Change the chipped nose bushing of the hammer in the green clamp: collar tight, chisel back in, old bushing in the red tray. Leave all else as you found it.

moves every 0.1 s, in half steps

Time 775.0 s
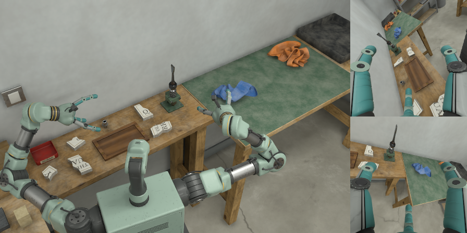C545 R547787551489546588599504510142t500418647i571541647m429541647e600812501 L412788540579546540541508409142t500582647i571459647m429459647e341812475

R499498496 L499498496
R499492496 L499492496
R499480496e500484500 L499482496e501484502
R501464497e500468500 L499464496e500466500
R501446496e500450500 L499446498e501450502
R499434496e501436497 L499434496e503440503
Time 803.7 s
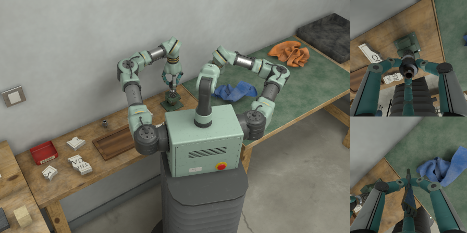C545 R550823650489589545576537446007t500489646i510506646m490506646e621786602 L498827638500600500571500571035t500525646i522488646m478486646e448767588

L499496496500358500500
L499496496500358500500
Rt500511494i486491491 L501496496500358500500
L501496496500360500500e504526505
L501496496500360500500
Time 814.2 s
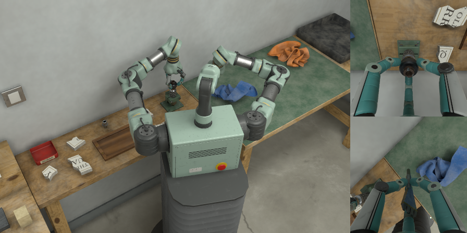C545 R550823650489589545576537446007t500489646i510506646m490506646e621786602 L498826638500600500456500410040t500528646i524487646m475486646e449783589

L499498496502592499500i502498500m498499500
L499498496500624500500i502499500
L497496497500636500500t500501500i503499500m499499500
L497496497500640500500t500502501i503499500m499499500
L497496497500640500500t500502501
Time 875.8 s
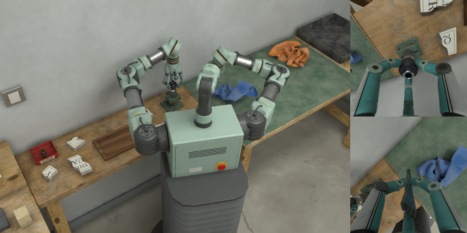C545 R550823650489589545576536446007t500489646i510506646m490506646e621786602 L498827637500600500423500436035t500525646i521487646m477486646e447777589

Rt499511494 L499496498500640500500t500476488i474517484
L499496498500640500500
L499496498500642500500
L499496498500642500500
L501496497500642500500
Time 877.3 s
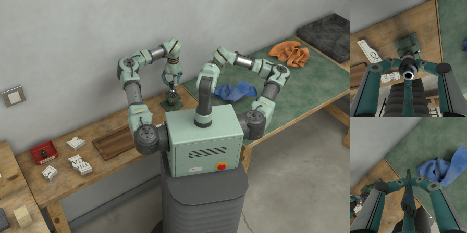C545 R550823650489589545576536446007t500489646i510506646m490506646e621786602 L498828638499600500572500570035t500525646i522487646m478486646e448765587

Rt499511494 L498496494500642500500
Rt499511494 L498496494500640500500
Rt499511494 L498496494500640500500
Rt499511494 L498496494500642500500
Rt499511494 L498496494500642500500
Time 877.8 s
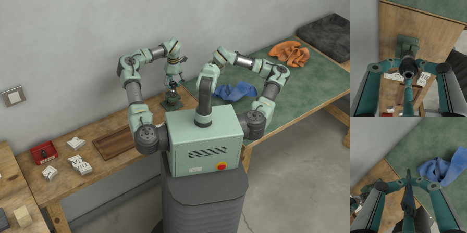C545 R550823650489589545576537446007t500489646i510506646m490506646e621786602 L498828638500600500597500476035t500525646i522487646m477486646e449762587

Rt499511494 L497496497500642500500
Rt499511494 L497496497500642500500
Rt499511494 L497496497500642500500
Rt499511494 L497496497500642500500
Rt499511494 L497496497501616502500
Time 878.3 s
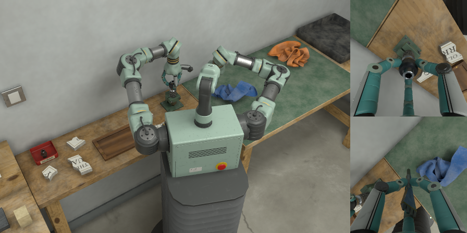C545 R550823650489589545576537446007t500489646i510506646m490506646e621786602 L498828638500600500520500402035t500525646i522487646m477486646e450760586

Rt499511494 L497496497501572502500
Rt499511494
Rt499511494 L497496497500510500500
Rt499511494
Rt499511494i486491491
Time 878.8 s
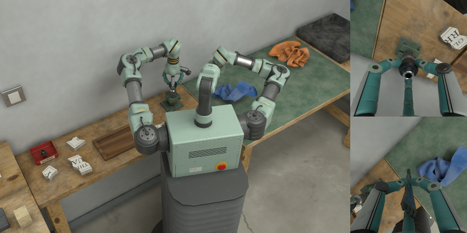C545 R550823650489589545576537446007t500489646i510506646m490506646e621786602 L498828638499600500498500400035t500525646i522487646m477486646e450759586

Rt499511494 Lt500482492i480513489m521514489
Rt499511494 Lt500494498i493505497m508505497
Rt499511494 L497496497500498500500t500501500i501500500m499500500
Rt499511494 L497496497500496500500t500502500i501499500m498499500
Rt499511494 L499498496500488500500t500503500i502498500m497498500
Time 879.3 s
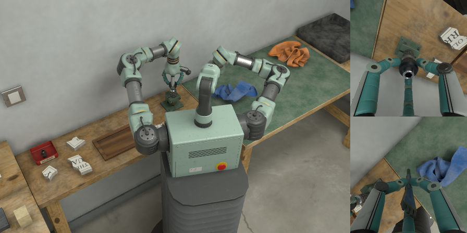C545 R550823650489589545576537446007t500489646i510506646m490506646e621786602 L498828638500600500499500400040t500528647i524486646m475485646e450759586

Rt499511494 L499498496502452499500t500503500i503498500m497498500
Rt499511494 L499498496502410499500t500505500i504497500m496498500
Rt499511494 L499498496500378500500i503498500m498499500e502518506
Rt499511494 L499498496500364500500
Rt499511494 L499498496500360500500m499500500
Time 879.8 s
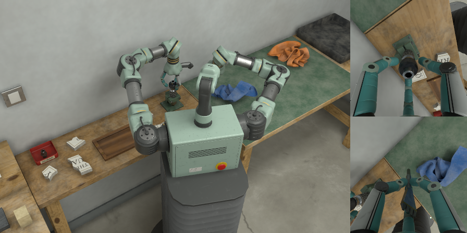C545 R550823650489589545576537446007t500489646i510506646m490506646e621786602 L498828638499600500556500417049t500533647i528483646m472483646e450760587

Rt499511494 L499498496502358499500
Rt499511494 L499496496502358499500
Rt499511494i485492491 L499496496502358499500
Rt499511494 L497498497500358500500
Rt499511494 L499498496500358500500
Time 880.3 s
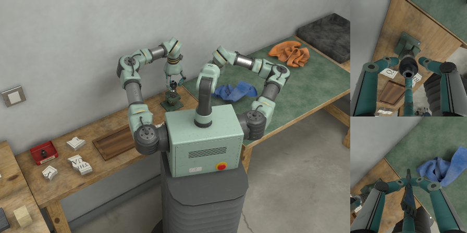C545 R550823650489589545576537446007t500489646i510506646m490506646e621786602 L498828638500600500599500516050t500533647i528483646m471483646e449762587

Rt499511494 L499498496500358500500
Rt499511494 L499498498502358499500e499522504
Rt499511494 L497498497502358499500
Rt499511494 L497498497502358499500
Rt499511494 L497498497500360500500
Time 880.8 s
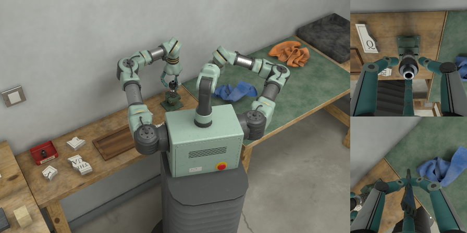C545 R550823650489589545576537446007t500489646i510506646m490506646e621786602 L498828638500600500538500593050t500533647i528483646m471483646e448765587

Rt499511494 L499496496500360500500
Rt499511494 L499496496500358500500
Rt499511494 L499498496500358500500
Rt499511494i486492491 L499498496500358500500
Rt499511494 L499498496502358499500e504528507
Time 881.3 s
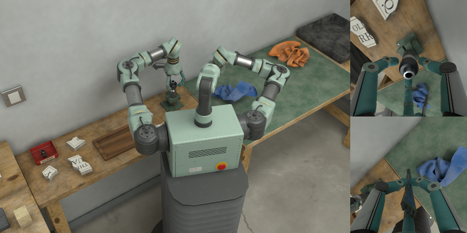C545 R550823650489589545576537446007t500489646i510506646m490506646e621786602 L498828638500600500441500580050t500533647i528483646m471483646e448768588

Rt499511494 L499498496502358499500
Rt499511494 L499498496500358500500
Rt499511494 L497496497500358500500
Rt499511494 L499498496500360500500
Rt499511494 L499498496502360499500
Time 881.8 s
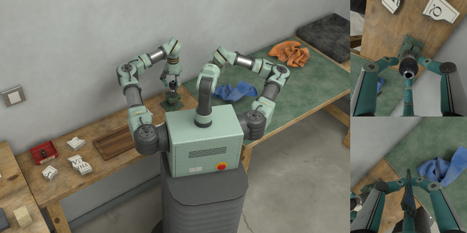C545 R550823650489589545576537446007t500489646i510506646m490506646e621786602 L498828638500600500400500501050t500533647i528483646m471483646e447773588

Rt499511494 L499498496502358499500
Rt499511494 L499498496500358500500
Rt499511494 L497498499500366500500
Rt499511494 L499498498500404500500
Rt499511494
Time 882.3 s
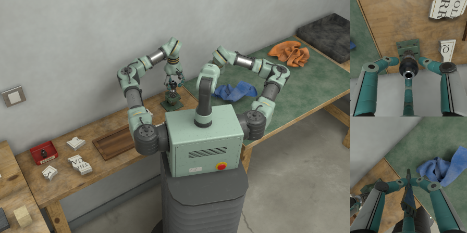C545 R550823650489589545576537446007t500489646i510506646m490506646e621786602 L498828638499600500445500417050t500533647i528483646m471483646e448778589

Rt499511494
Rt499511494
Rt499511494
Rt499511494
Rt499511494 Lt500494499i497502500m504502500
Rt499511494
Rt499511494 L497496497500502500500t500495500i497502500m504502500
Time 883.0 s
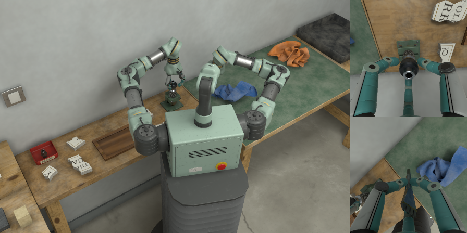C545 R550823650489589545576537446007t500489646i510506646m490506646e621786602 L498828638499600500448500414046t500530646i527484646m473484646e448778589

Rt499511494 L497496497500504500500t500496500i497502500m504502500
Rt499511494 Lt500501500i497502500m504502500
Rt499511494 L499498496502504499500i497502500m504503500
Rt499511494 L499498496500528500500t500498500i500501500m501501500
Rt499511494 L499498496500570500500t500489497i489507496m512507495e504496501
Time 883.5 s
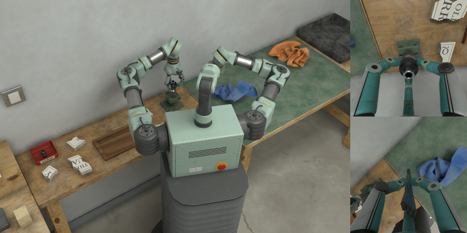C545 R550823650489589545576537446007t500489646i510506646m490506646e621786602 L498828638499600500444500417040t500528647i524486647m476487647e448778589

Rt499511494 L499498496500610500500t500480492i478513489m523513488
Rt499511494 L499498496500632500500t500476489i471517483m530516482
Rt499511494 L499496496500638500500t500479491i475515486m526514485
Rt499511494 L499496496500640500500t500479490i475515485m528514484
Rt499511494 L499496496500642500500t500478489i473516483m529514482
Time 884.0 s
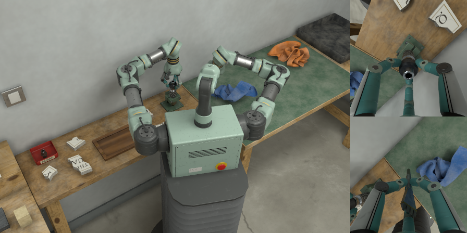C545 R550823650489589545576536446007t500489646i510506646m490506646e621786602 L498828638499600500402499481035t500525646i522487646m477488646e447774588

Rt499511494 L499496496500642500500
Rt499511494 L499496496500642500500m529514483
Rt499511494 L499496496500642500500
Rt499511494 L499496496500642500500
Rt499511494 L501496496500642500500
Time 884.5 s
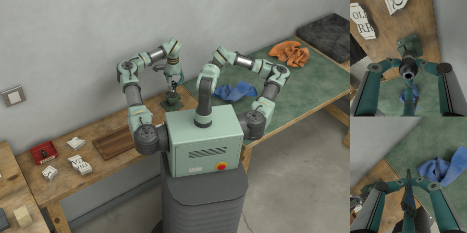C545 R550823650489589545576536446007t500489646i510506646m490506646e621786602 L498828638500600500433500574035t500525646i522487646m477488646e447769588

Rt499511494 L501496496500640500500
Rt499511494 L499496496500640500500
Rt499511494 L499496496500642500500e509490501
Rt499511494 L499496496500642500500
Rt499511494 L499496496500642500500m530513483
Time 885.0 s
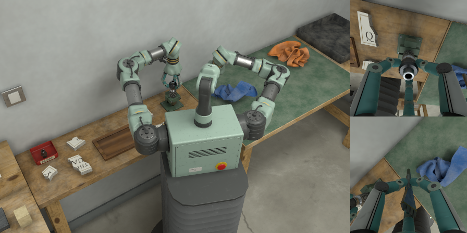C545 R550823650489589545576537446007t500489646i510506646m490506646e621786602 L498828638500600500538500593035t500525646i522487646m477488646e448766587

Rt499511494 L499496496500642500500
Rt499511494 L499496496500642500500
Rt499511494 L498496494500642500500
Rt499511494 L499496496500640500500
Rt499511494 L499496496500640500500
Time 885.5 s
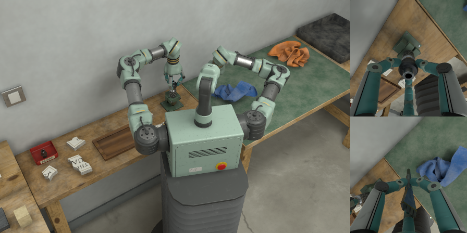C545 R550823650489589545576537446007t500489646i510506646m490506646e621786602 L498828638500600500599500516035t500525646i522487646m478487646e449762587

Rt499511494 L499496496500642500500
Rt499511494 L497496497500642500500
Rt499511494 L497496497500642500500
Rt499511494 L497496497500642500500
Rt499511494 L497496497500642500500
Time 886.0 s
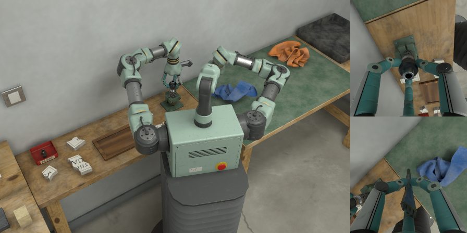C545 R550823650489589545576537446007t500489646i510506646m490506646e621786602 L498828638499600500565500424035t500525646i522487646m478487646e450760586

Rt499511494 L499496496500642500500
Rt499511494 L499496496500616500500i472515483
Rt499511494 L499496498500574500500
Rt499511494 Lt500481492i474513486m527512486
Rt499511494 Lt500485494i479510490m522509490
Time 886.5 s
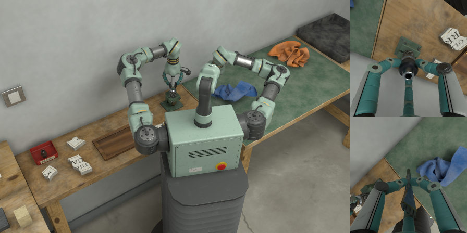C545 R550823650489589545576537446007t500489646i510506646m490506646e621786602 L498828638500600500498500400035t500525646i522487646m477487646e450759586

Rt499511494 Lt500483493i477512488m525510488
Rt499511494 Lt500480491i474514485m527512485
Rt499511494 Lt500484493i479511489m523510489
Rt499511494 L499496496500498500500t500494498i493504497m508503497
Rt499511494 Lt500501500i501500500m499500500
Rt499511494 L499496496500496500500t500502500i502499500m498499500
Rt499512494 L499498496500488500500t500503500i502498500m498498500
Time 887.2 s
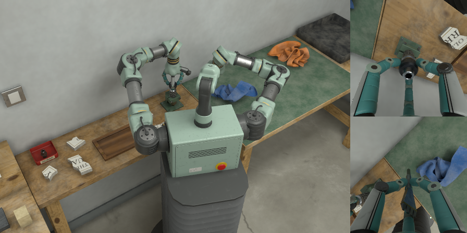C545 R550823650489589545576537446007t500489646i510506646m490506646e621786602 L498828638499600500498500400040t500527646i524485646m475487647e450759586

Rt499512494 L497498497502450499500t500504500i503498500m497498500e499514504
Rt499511494 L497498497502408499500t500505500i504498500m497497500
Rt499511493m516491490 L497498497502376499500
Rt499511493 L499498496500362500500
Rt499511494i486492492 L499498496499356498500
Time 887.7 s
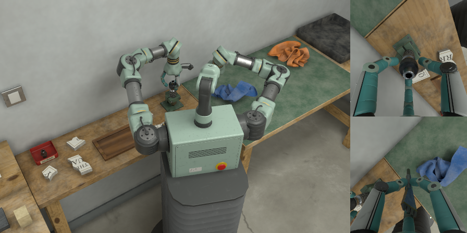C545 R550823650489589545576537446007t500489645i510506646m490506646e621786602 L498828638499600500548501412049t500533646i528483646m472484647e450760586

Rt499511494 L499498496499356498500
Rt499511494 L497498497502356499500
Rt499511494 L499496496500356500500
Rt499511494 L499496496500356500500
Rt499511494 L499498496500356500500e502522506
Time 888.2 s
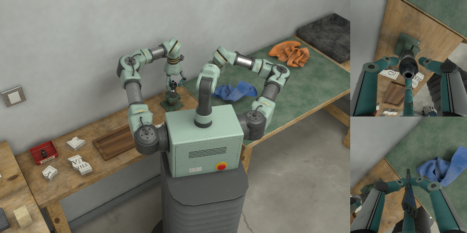C545 R550823650489589545576537446007t500489645i510506646m490506646e621786602 L498828638500600500600500508050t500533646i528483646m472483647e449762587

Rt499511494i486492491 L499498496502356499500
Rt499511494 L499498496502356499500
Rt499511494 L497498497500356500500
Rt499511494 L497498497500356500500
Rt499511494 L497498497500356500500
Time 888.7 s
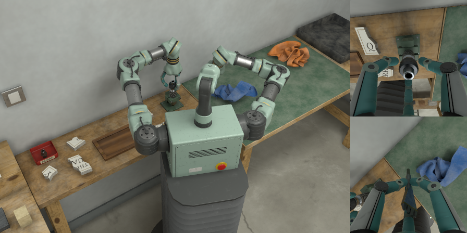C545 R550823650489589545576537446007t500489645i510506646m490506646e621786602 L498828638500600500543500590050t500533646i528483646m472483647e448766587

Rt499511494 L499496496500356500500
Rt499511494 L499498496500356500500
Rt499511494 L499498496500356500500
Rt499511494 L499498496500356500500e504528507
Rt499511494 L499496496500356500500
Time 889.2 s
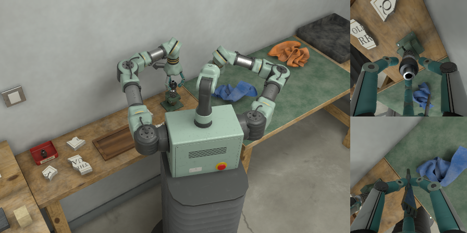C545 R550823650489589545576537446007t500489645i510506646m490506646e621786602 L498828638500600500444500583050t500533646i528483646m472483647e448769588

Rt499511494m515491490 L499498496500356500500
Rt499511494 L497498497500356500500
Rt499511494 L499498496500356500500
Rt499511494 L499498496500364500500
Rt499511494 L499498496501402502500
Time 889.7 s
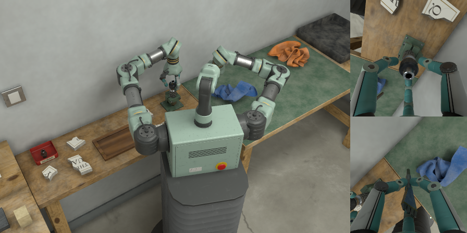C545 R550823650489589545576537446007t500489645i510506646m490506646e621786602 L498828638500600500400500504050t500533646i528483646m472483647e447774588

Rt499511494
Rt499511494
Rt499511494 L497496499502496499500
Rt499511494
Rt499511494
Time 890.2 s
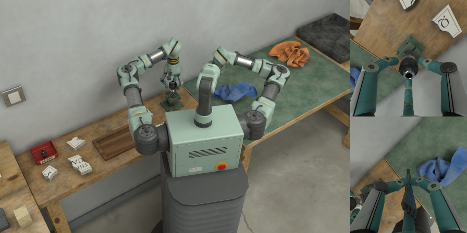C545 R550823650489589545576537446007t500489645i510506646m490506646e621786602 L498828638499600500404500471050t500533646i528483646m472483647e447774589

Rt499511494 L499498496500500500500
Rt499511494 Lt500496500i497503500m504503500
Rt499511494 L499498496500502500500
Rt499511494 Lt500496500i496502500m504503500
Rt499511494 L499498496500504500500t500496500i496502500m505503500
